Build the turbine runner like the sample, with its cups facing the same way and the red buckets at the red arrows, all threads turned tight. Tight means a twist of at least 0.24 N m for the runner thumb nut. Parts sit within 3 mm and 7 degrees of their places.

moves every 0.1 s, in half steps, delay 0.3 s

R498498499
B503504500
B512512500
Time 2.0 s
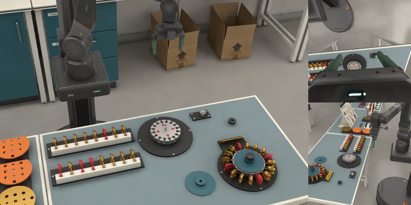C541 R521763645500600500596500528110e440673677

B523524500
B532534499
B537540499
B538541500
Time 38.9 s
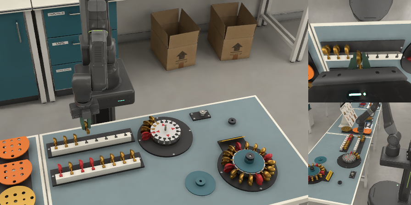C541 R440809569500600500590500544014e452678627

R626500496501398498500
R625498497501398498500
R624500495500398500500
R622502496500398500500
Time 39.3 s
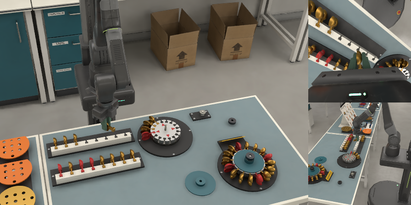C541 R465808568499600500539500592014e463679627

R614510497500404500500
R599522496499418497500
R563542497499446497500
R529554498501472498500
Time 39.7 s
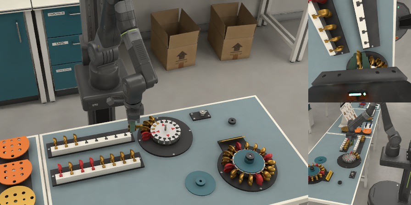C541 R492809567498600500466499594014e475682626

R507546499
R500528500
hold
R496502503
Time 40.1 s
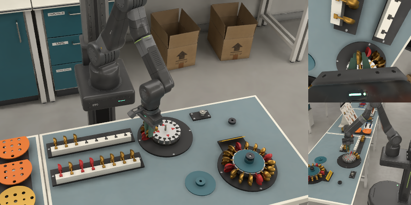C541 R504818566499600500436499577014e483688620

hold
hold
R499500502
R499504502
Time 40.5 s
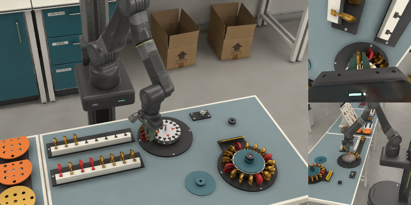C541 R504821566499600500436500577014e484688619

R499506502
R499508502
R499510502
R499512502
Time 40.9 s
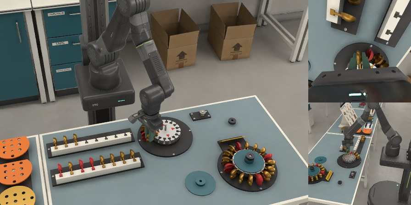C541 R504822566499600500436499577014e485689618

R499514502
R499516502
R499512502498500499500
R499510502
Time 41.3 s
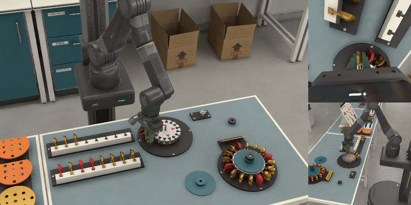C541 R504825566499600500436499577014e486690616

hold
hold
R499498502
hold
